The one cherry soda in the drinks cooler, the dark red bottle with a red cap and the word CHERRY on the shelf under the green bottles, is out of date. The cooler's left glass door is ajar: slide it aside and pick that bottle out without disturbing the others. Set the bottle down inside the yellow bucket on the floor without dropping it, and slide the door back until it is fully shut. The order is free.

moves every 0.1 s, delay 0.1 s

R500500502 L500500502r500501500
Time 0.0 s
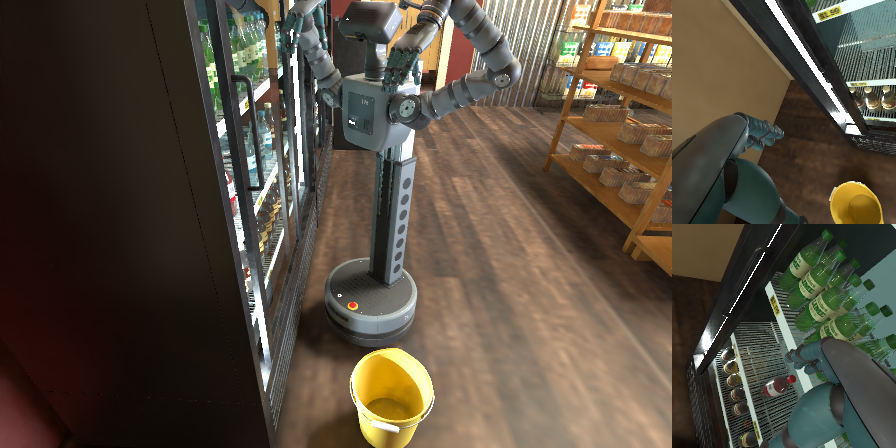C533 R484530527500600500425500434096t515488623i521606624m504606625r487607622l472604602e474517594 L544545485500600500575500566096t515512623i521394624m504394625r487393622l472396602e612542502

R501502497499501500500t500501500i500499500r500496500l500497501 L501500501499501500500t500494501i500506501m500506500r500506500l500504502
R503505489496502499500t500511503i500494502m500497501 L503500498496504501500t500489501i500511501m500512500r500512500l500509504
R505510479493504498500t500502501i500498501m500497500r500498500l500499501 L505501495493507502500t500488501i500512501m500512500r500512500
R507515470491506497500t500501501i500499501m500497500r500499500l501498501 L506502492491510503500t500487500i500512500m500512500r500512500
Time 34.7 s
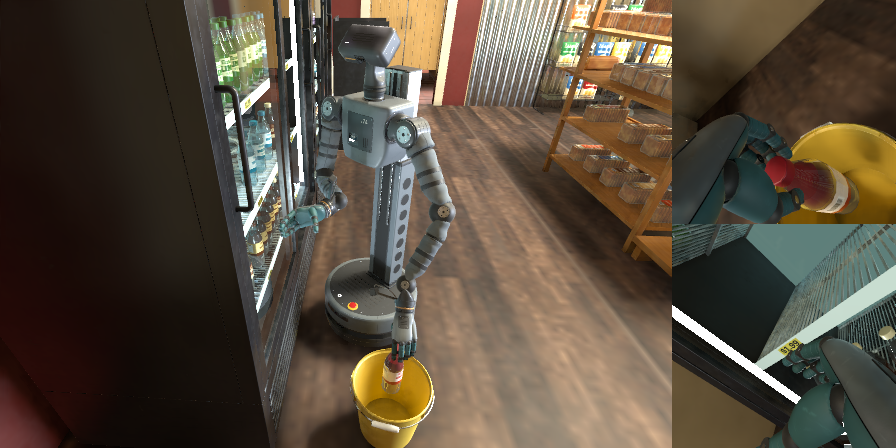C533 R475655487489506401401500511093t515493624i521600626m504600625r487600622l473597606e491662596 L552746445500600500514500599033t516475625i522427626m503428625r488434621l473433609e587647498

R500519502e500520499 L500516500e501519499
R500519502e500520499 L500517501e500519499
R500519501e500520499 L500517501e500519499
R500520501e500520499 L500518500e499520499
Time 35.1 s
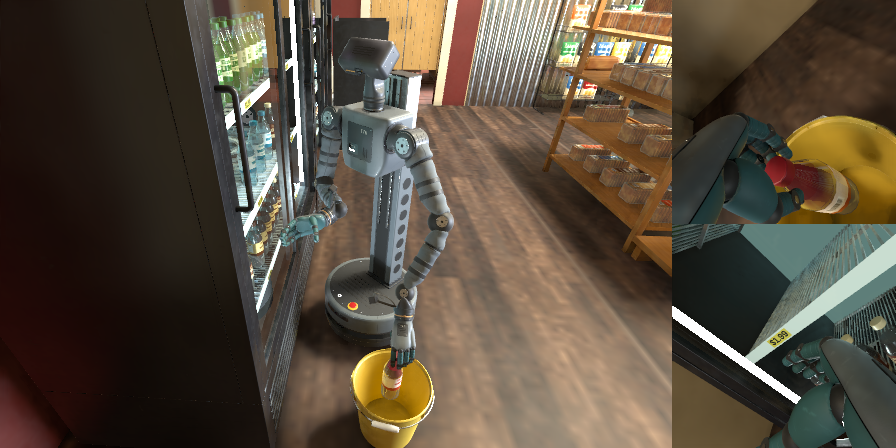C533 R475664487489506401401500511093t515493624i521600626m504600625r487600622l473597606e491671596 L552755445500600500514500599033t516475625i522427626m503428625r488434621l473433609e587656498

R500519501e500520499 L500517500e500520499
R500518501e500520499 L500516501e501519499
R500519501e500520499 L500517501e500519499
R501520501e500520499 L500518501e500520499
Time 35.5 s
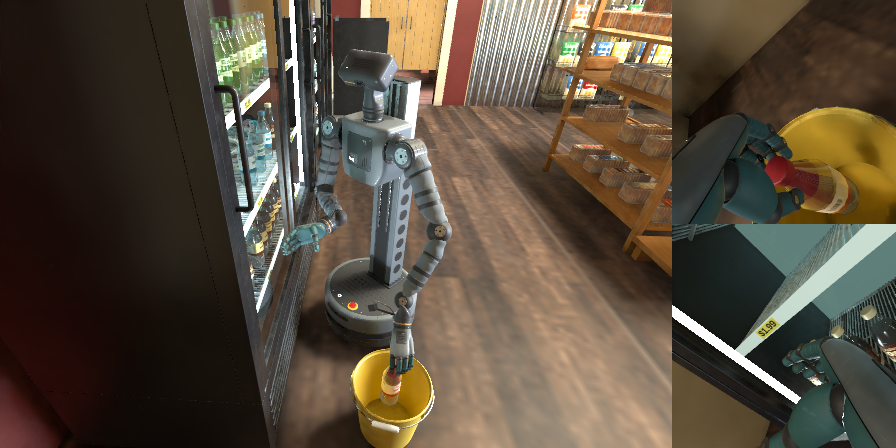C533 R475673487489506401401500511093t515493624i521600626m504600625r487600622l473597606e491680596 L552763445500600500514500599033t516475625i522427626m503428625r488434621l473433609e587665498

R501521501e500520499 L500519501e499521500
R500519501e500520499 L500517500e500519499
R500519501e500520499 L500517500t503466487i498525493m502513495e500519499
R500518501e500520499 L500516500e501519499
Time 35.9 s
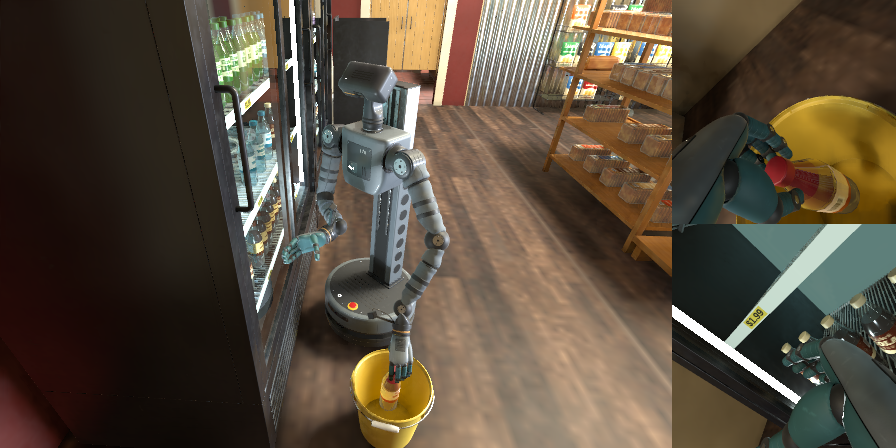C533 R475682487489506401401500511093t515493624i521600626m504600625r487600622l473597606e491689596 L552773445500600500514500599033t516475625i522427626m503428625r488434621l473433609e587674498

R500519501e500520499 L500517501e501519499
R500519502e500520499 L500517501e501519499
R500520502e500520499 L500518500e500520499
R500520501e500520499 L500518500e500520499
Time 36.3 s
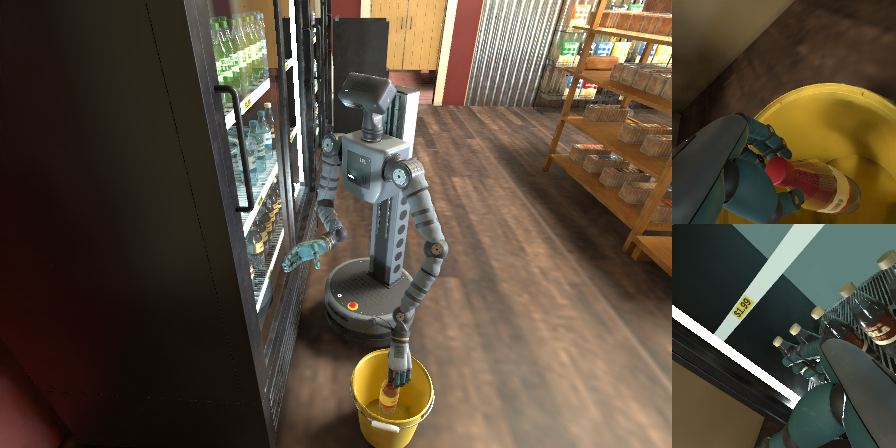C533 R475691488489506401401500511093t515493624i521600626m504600625r487600622l473597606e491698596 L552782445500600500514500599033t516476625i521427626m504428625r488434621l473433609e587683498

R500520501e500520499 L500517501e500520499
R500519501e500520499 L500517501e500519500
R500519501e500520499 L500517500e500520499
R500519501e500520499 L500517500e501519499
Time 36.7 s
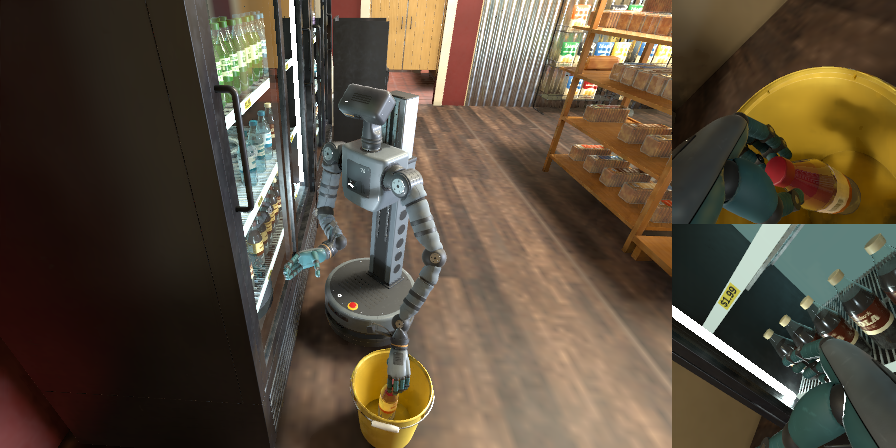C533 R475700488489506401401500511093t515493624i521600626m504600625r487600622l473597606e491707596 L552791445500600500514500599033t516476625i521427626m504428625r488434621l473433609e587692498

R500516501e500520499 L500515500e503517498
R500512501e499519498 L500511500e506515497
R500509501e499513498 L500507501e504510498
R500505501e500505499 Le501504499
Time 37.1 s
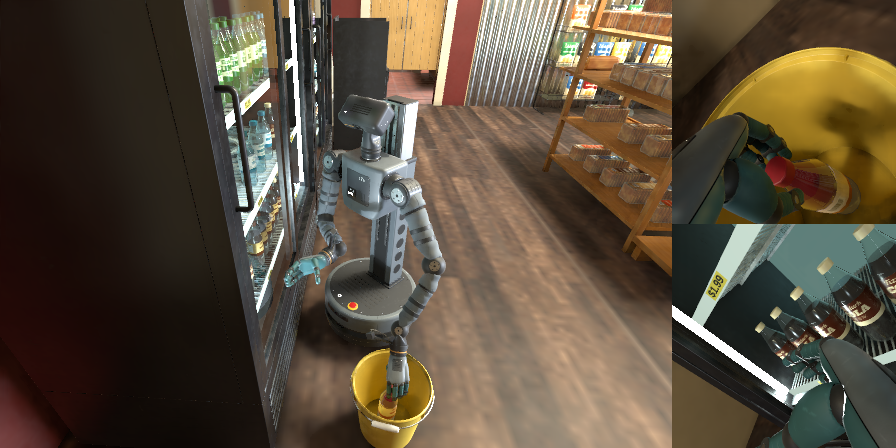C533 R475707488489506401401500511093t515493624i521600626m504600625r487600622l473597606e491714595 L552798445500600500514500599033t516476625i521427626m504428625r488434621l473433609e589699497

hold
hold
Lt502466487
L500498500
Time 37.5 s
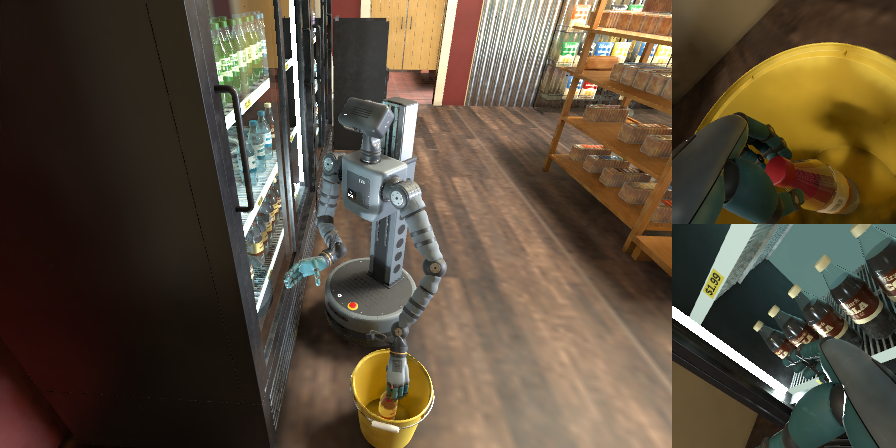C533 R475707488489506401401500511093t515493624i521600626m504600625r487600622l473597606e491714595 L552798445500600500514500599033t515476625i521427626m504428625r488434621l473433609e589699497

hold
L500499500
L500502501
L500503501
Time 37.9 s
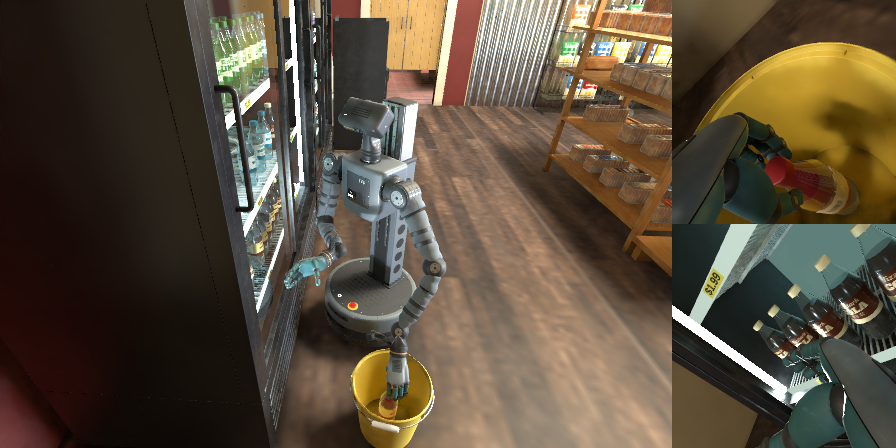C533 R475708488489506401401500511093t515493624i521600626m504600625r487600622l473597606e491714595 L552798445500600500514500599033t514476624i521427626m504428625r488434621l473433609e588700498

L500503500
L500503500
L500503500
L501506501
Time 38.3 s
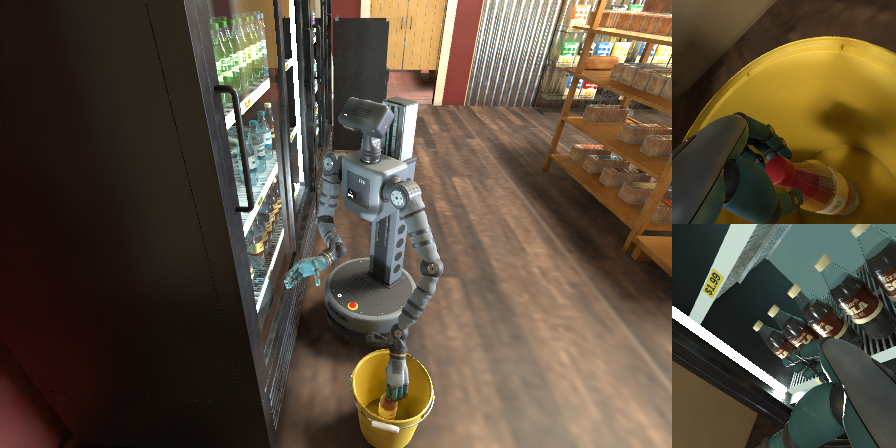C533 R475707488489506401401500511093t515493624i521600626m504600625r487600622l473597606e491714595 L552800445500600500514500599033t514476624i521427626m504428625r488434621l473433609e586701498

L500499501
L501499502
hold
hold
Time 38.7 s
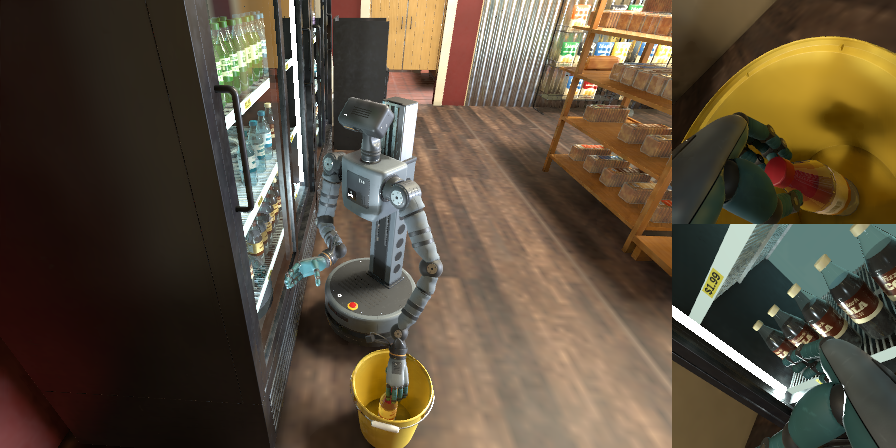C533 R475708487489506401401500511093t515493624i521600626m504600625r487600622l473597606e491714595 L552800444500600500514500599033t514476624i521428626m504428625r488434621l473433609e586701498

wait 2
L501500501t503475493i499516496m501509497
Lt501492498i500505499m500503499
Lt500501500i500499500m500499500r500499500l500499500
Lt500501500i500499500m500498500r500498500l500498500
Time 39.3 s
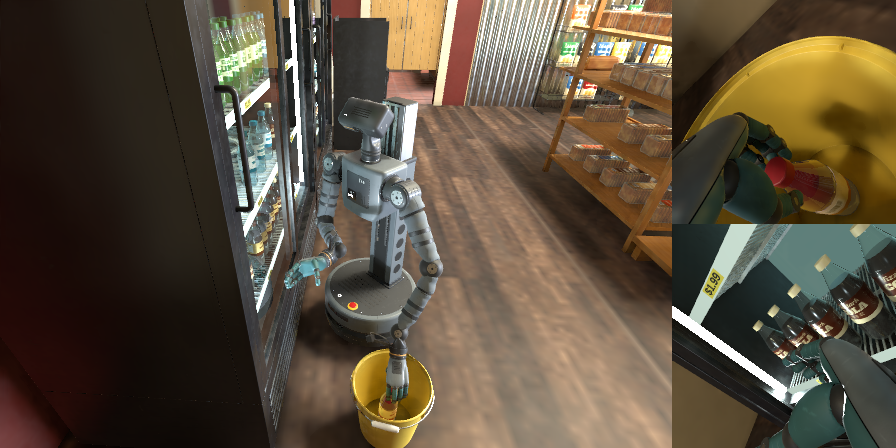C533 R475708488489506401401500511093t515493624i521600626m504600625r487600622l473597606e491714595 L552800445500600500514500599035t514477624i521427626m504428625r488434621l473433609e587701498

Lt500501500i500498500m500497500r500497500l500497500
Lt500501500i500498500m500497500r500497500l500497500
Lt500507499i500494499m500494500r500492500l500492500
Lt500508499i500496499r500491500l500491500
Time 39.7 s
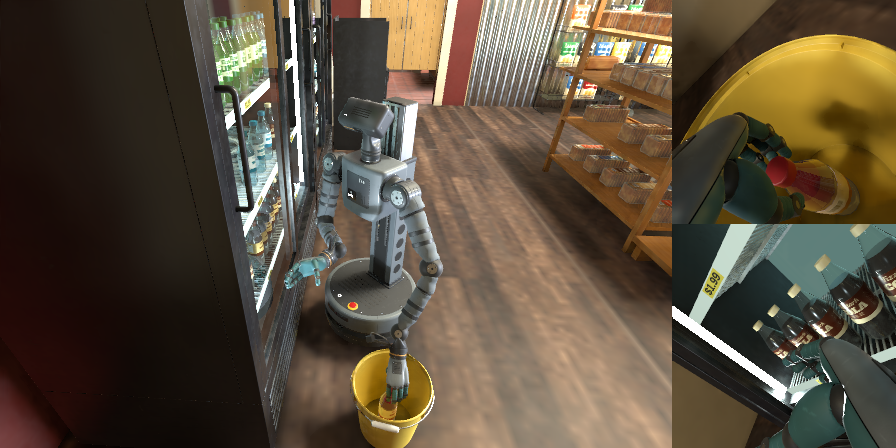C533 R475708488489506401401500511093t515493624i521600626m504600625r487600622l473597606e491714595 L552800445500600500514500599041t515480625i521424626m504425625r488431621l473429609e586701498

Lt500505500i500499500m500498501
Lt501500500m500501500l499496500
L500496501t500502500i500497500m500497500r500494500l499494500
L500488501t500505500i500494500m500494500r500493500l500492500
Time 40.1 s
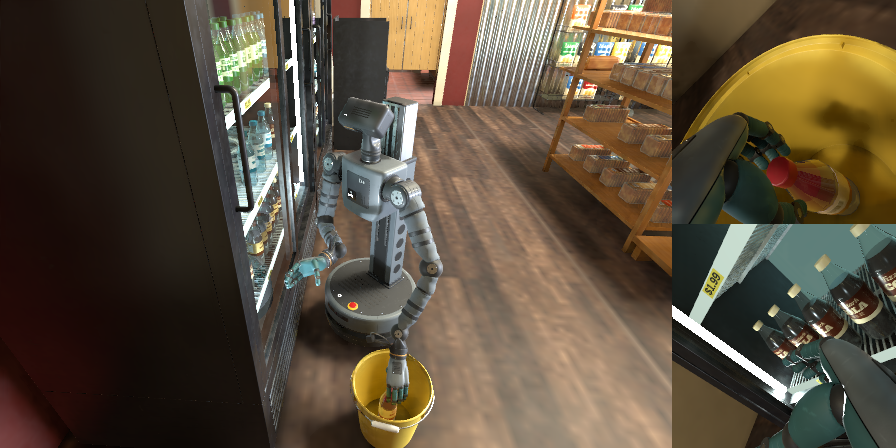C533 R475708488489506401401500511093t515493624i521600626m504600625r487600622l473597606e491714595 L552800445500600500514500599049t515486624i521422626m504422625r488422622l473420609e587700498

L501477500r500494500l500494500
L500464500
L500454500
L500449501
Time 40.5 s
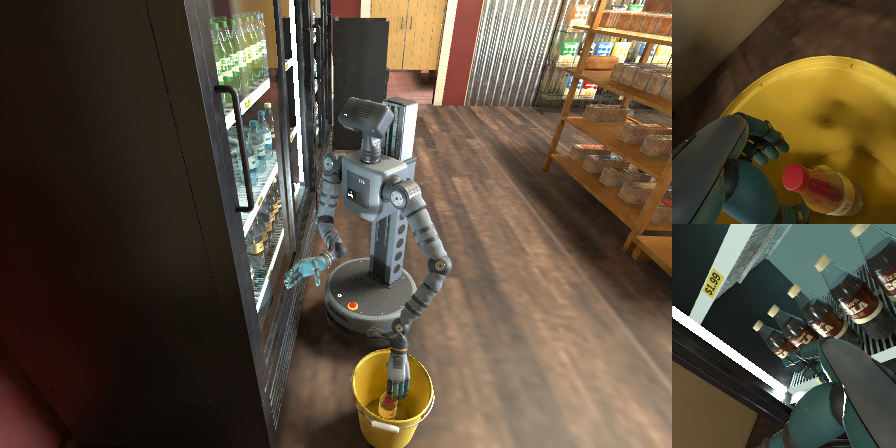C533 R475708488489506401401500511093t515493624i521600626m504600625r487600622l473597606e491714595 L552788444500600499513501599060t515491624i521416626m504416625r488416622l473413609e597690494

L500448501e519459481
L500450501
L500455501
L500466501501500500500
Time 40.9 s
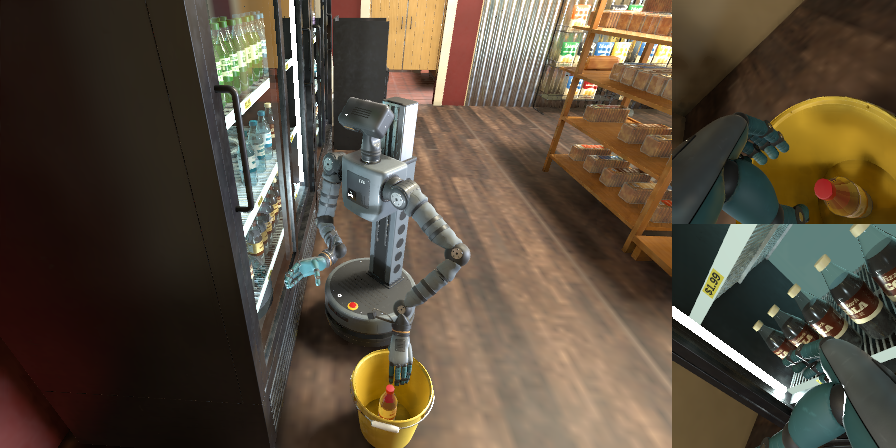C533 R475708488489506401401500511093t515493624i521600626m504600625r487600622l473597606e491714595 L552766445500600499514501599060t515491624i521416626m504416625r488416622l473413609e605673487

L500478500
L500489500
hold
hold
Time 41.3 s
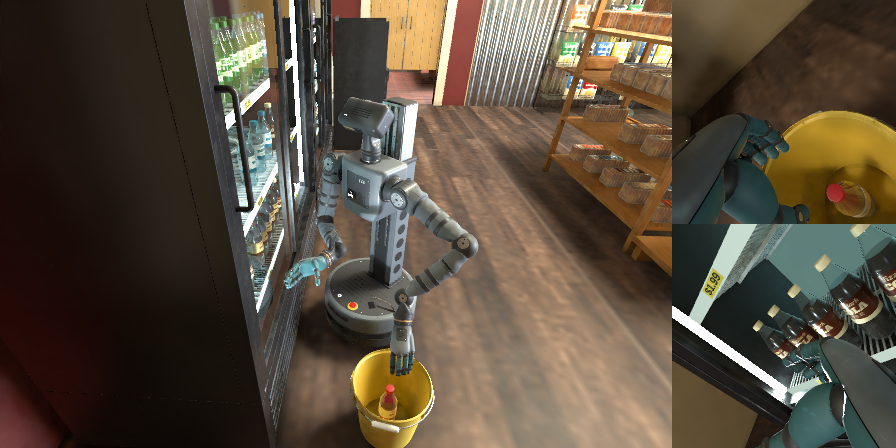C533 R475708488489506401401500511093t515493624i521600626m504600625r487600622l473597606e491714595 L552758445500600500513500599060t515491624i521416626m504416625r488416622l473413609e606667485

hold
hold
hold
L500501500
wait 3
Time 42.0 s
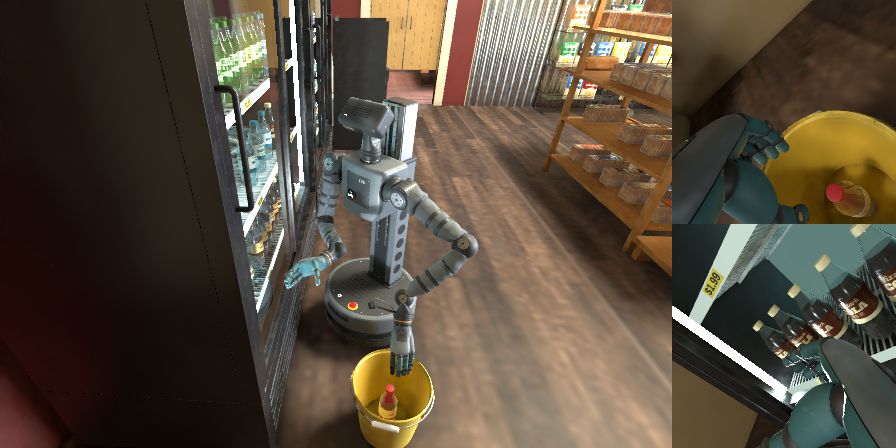C533 R475708488489506401401500511093t515493624i521600626m504600625r487600622l473597606e491714595 L552758444500600500513500599060t515491624i521416626m504416625r488416622l473413609e606668486

hold
hold
hold
hold
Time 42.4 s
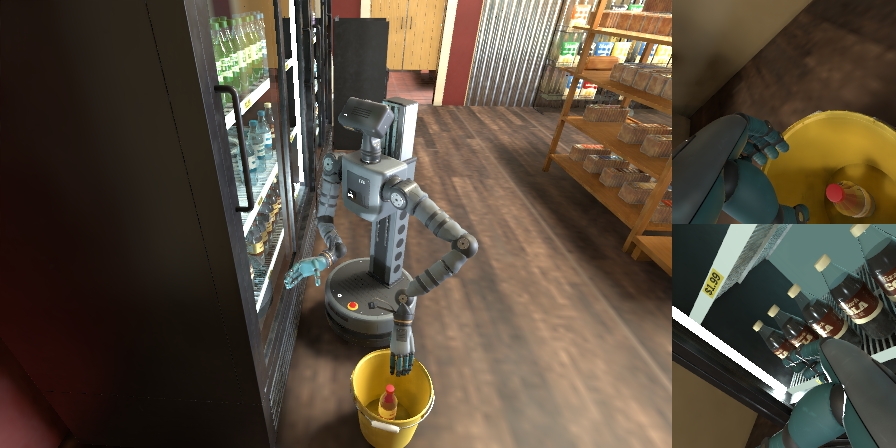C533 R475708488489506401401500511093t515493624i521600626m504600625r487600622l473597606e491714595 L552758444500600500513500599060t515491624i521416626m504416625r488416622l473413609e606668486

hold
hold
hold
hold
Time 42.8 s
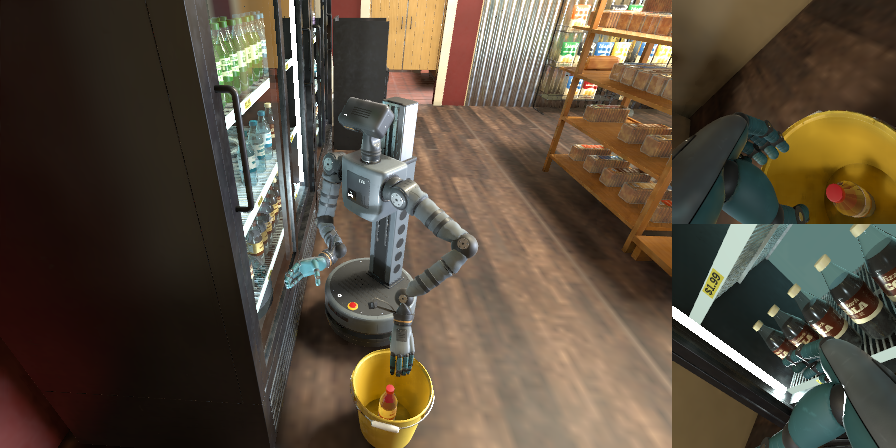C533 R475708488489506401401500511093t515493624i521600626m504600625r487600622l473597606e491714595 L552758444500600500514500599060t515491624i521416626m504416625r488416622l473413609e606668486

done
